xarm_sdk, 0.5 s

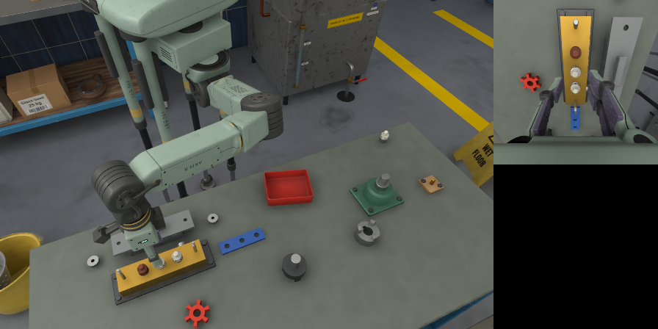R 559 -444 976, 0 1 -100, -93 36 1, 44. Base. Camera 958 -509 1670, -48 43 -77, 68 73 -2
arm.set_servo_cartesian([558.9, -443.5, 976.0, 179.7, 0.4, -111.1])
arm.set_gripper_position(309)
base.move(0.0, 0.0, 0.0)

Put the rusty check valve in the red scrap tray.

arm.set_servo_cartesian([543.6, -483.9, 961.3, 180.0, 0.0, -111.1])
